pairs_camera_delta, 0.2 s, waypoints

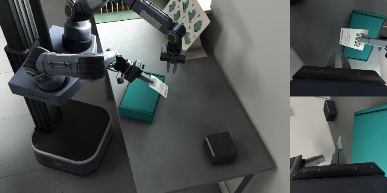R 28 -73 1489, 83 46 32, -53 46 71, 0. L 124 -126 1479, -2 63 78, -98 -15 9, 18. Base. Camera 2037, 4 -63 -78

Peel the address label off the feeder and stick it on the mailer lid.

R: position x=-3 y=-4 z=+0 rotation rx=-0.1 ry=+0.1 rz=-0.1 | L: position x=-3 y=-4 z=+0 rotation rx=-0.2 ry=+0.2 rz=-0.2 | base forward=-36 left=+23 turn_left=-2.0
